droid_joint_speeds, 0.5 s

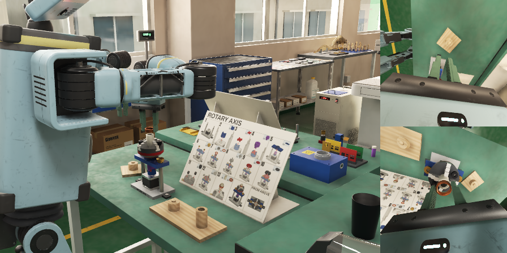R joints 97 15 -90 105 87 -90 60, 375 -3 242, 0 0 -100, -49 87 0, 36. L joints 83 45 -70 120 83 -102 -20, 383 195 259, 0 0 -100, 100 -2 0, 15. Torso joints 508. Base. Camera -389 -1135 643, 62 73 -28, 76 -65 -2

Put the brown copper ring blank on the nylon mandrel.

[-0.03, 0.00, -0.03, 0.00, -0.04, 0.03, 0.01, 1.00, 0.00, 0.00, 0.00, 0.00, 0.00, 0.00, 0.00, 0.86, 0.000, 0.000, 0.000, 0.000]
